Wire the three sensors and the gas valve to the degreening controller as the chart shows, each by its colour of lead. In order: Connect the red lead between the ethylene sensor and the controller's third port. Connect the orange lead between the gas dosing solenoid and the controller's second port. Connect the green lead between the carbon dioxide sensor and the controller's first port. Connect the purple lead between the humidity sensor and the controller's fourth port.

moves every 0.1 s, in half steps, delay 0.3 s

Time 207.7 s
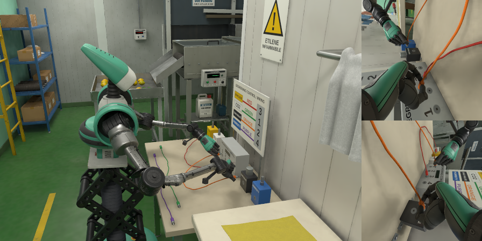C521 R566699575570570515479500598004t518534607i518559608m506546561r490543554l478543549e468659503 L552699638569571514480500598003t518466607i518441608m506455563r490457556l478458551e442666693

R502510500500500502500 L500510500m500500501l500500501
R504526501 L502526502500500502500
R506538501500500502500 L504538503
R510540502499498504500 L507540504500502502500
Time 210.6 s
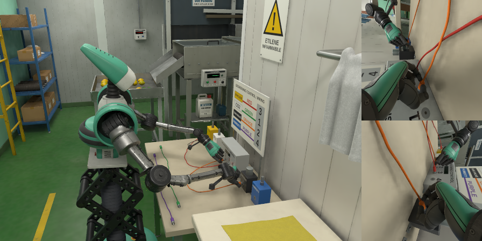C521 R573710577567573515478500598004t517533607i519559608m506546562r490544556l478542551e474662514 L559710640567573511483502598004t520467607i519442607m506454562r490457556l478458551e447665687

R516498501 L517498506
R520500500 L519498508
R522500501 L520498510
R524500501 L524498511
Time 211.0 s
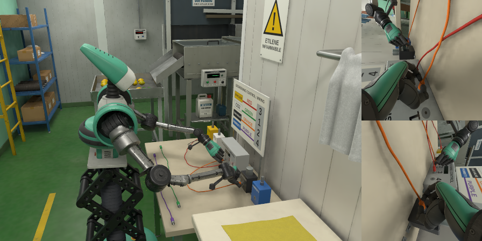C521 R574710577567573515478500598003t518534607i519559608m506546562r490544556l478542551e474662515 L559710640567574510483502598004t520467607i519442607m506454562r490457556l478458551e448665687

R526500501 L526500512
R524500501 L524498511
R521500498 L518500510
hold
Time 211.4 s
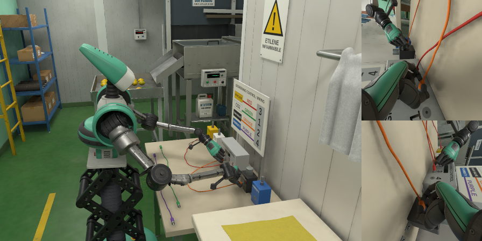C521 R575709577567573515478500597003t519534606i519559608m506546562r490544556l478542551e475662516 L561709640567574510483502599003t522466607i519442607m506454562r490457556l478458551e450664686

L518500510
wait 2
R516500499 L514500509
R511500498t501520489i503481488 L511500506t499480488i503519489
R507500497t500509496i501491496 L507502506t499491495i501509496
R506500499t500499500i500499500 L505502505t500501500i500501500
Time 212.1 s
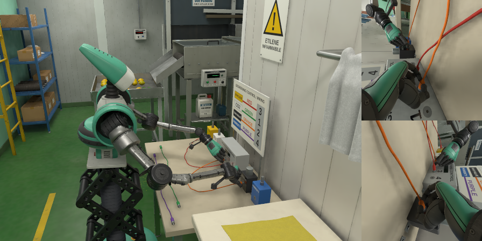C521 R575709577567573515478500597003t519534606i519559608m506546562r490544556l478542551e476662517 L561709640567574510483502599003t522466607i519442607m506454562r490457556l478458551e450664686

R506500499i500501500 Li500499500
Rt500498500i500502500 Lt500502500i500498500
Rt500497501i500503500 L504500503t500503500i500498500
R500500500t500495501i500505500m500500501 Lt500505500i500495500m500500501
